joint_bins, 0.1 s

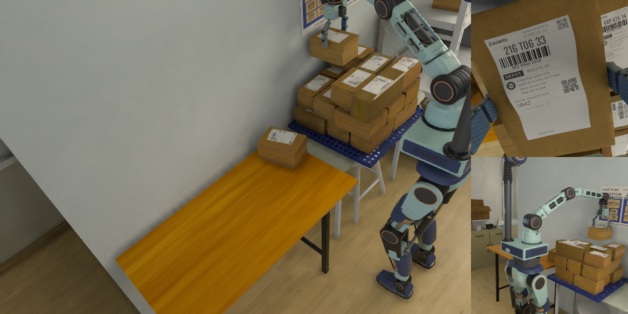R joints 11 51 -15 47 11 83 -21, 653 -193 1140, 0 -1 -100, -1 -100 1, 132. Torso joints 449. Base. Camera -329 1184 2027, 60 -41 -68, -67 -72 -16

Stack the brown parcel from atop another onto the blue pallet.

128 128 128 130 128 126 128 235 128 128 128 128
